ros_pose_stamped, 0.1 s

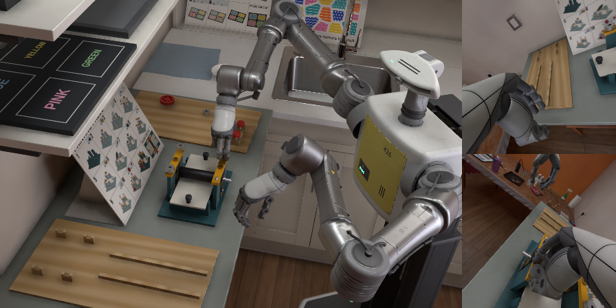R 492 -275 144, 0 0 -100, 50 87 0, 25, tips 15 30 133, 26 72 135, 6 70 134, -11 46 60. L 526 57 183, 0 -1 -100, -100 2 0, 30, tips 15 -28 134, 25 -74 135, 7 -73 135, -11 -74 131. Base. Camera 1001 1096 1235, -29 -75 -60, -95 32 6
right_pose: {position: {x: 0.4918, y: -0.2755, z: 0.1435}, orientation: {x: -0.257, y: -0.966, z: -0.001, w: 0.002}}
right_gripper: {position: 0.0249}
right_thumb: {thumb_x: 0.0152, thumb_y: 0.0297, thumb_z: 0.1334}
right_index: {index_x: 0.0255, index_y: 0.0718, index_z: 0.1347}
right_middle: {middle_x: 0.0058, middle_y: 0.0698, middle_z: 0.1340}
right_ring: {ring_x: -0.0107, ring_y: 0.0458, ring_z: 0.0604}
left_pose: {position: {x: 0.5259, y: 0.0575, z: 0.1833}, orientation: {x: 0.698, y: -0.716, z: 0.002, w: 0.002}}
left_gripper: {position: 0.0295}
left_thumb: {thumb_x: 0.0148, thumb_y: -0.0277, thumb_z: 0.1341}
left_index: {index_x: 0.0254, index_y: -0.0737, index_z: 0.1355}
left_middle: {middle_x: 0.0070, middle_y: -0.0733, middle_z: 0.1351}
left_ring: {ring_x: -0.0112, ring_y: -0.0740, ring_z: 0.1313}
base: {forward: 0.0000, left: 0.0000, turn_left: 0.000}

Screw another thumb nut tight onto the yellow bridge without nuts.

right_pose: {position: {x: 0.4927, y: -0.2763, z: 0.1426}, orientation: {x: -0.172, y: -0.985, z: 0.001, w: 0.002}}
right_gripper: {position: 0.0271}
right_thumb: {thumb_x: 0.0152, thumb_y: 0.0292, thumb_z: 0.1328}
right_index: {index_x: 0.0255, index_y: 0.0724, index_z: 0.1347}
right_middle: {middle_x: 0.0058, middle_y: 0.0710, middle_z: 0.1340}
right_ring: {ring_x: -0.0107, ring_y: 0.0461, ring_z: 0.0605}
left_pose: {position: {x: 0.5261, y: 0.0576, z: 0.1832}, orientation: {x: 0.698, y: -0.716, z: 0.002, w: 0.002}}
left_thumb: {thumb_x: 0.0147, thumb_y: -0.0278, thumb_z: 0.1341}
left_index: {index_x: 0.0247, index_y: -0.0744, index_z: 0.1355}
left_middle: {middle_x: 0.0070, middle_y: -0.0726, middle_z: 0.1352}
left_ring: {ring_x: -0.0111, ring_y: -0.0740, ring_z: 0.1312}
base: {forward: 0.0001, left: 0.0000, turn_left: 0.000}
